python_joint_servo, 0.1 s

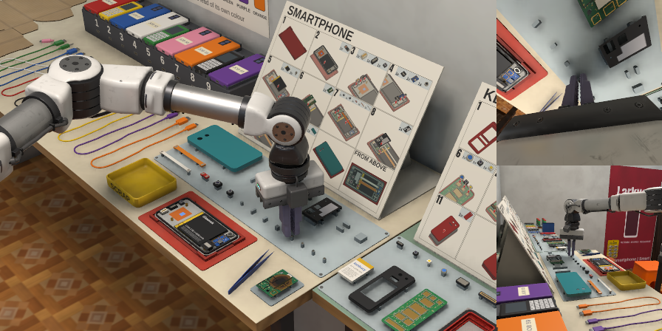R joints -16 90 98 87 90 82 56, 747 -258 23, 0 0 -100, 81 -59 0, 6. Torso joints 620. Camera -232 -897 949, 67 49 -56, 57 -82 -5
arm.servo_j([-0.283, 1.573, 1.706, 1.517, 1.564, 1.437, 0.970])
arm.gripper.move(0.006)
torso.move(0.620)

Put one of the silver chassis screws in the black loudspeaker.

arm.servo_j([-0.282, 1.570, 1.710, 1.516, 1.568, 1.433, 0.983])
arm.gripper.move(0.008)
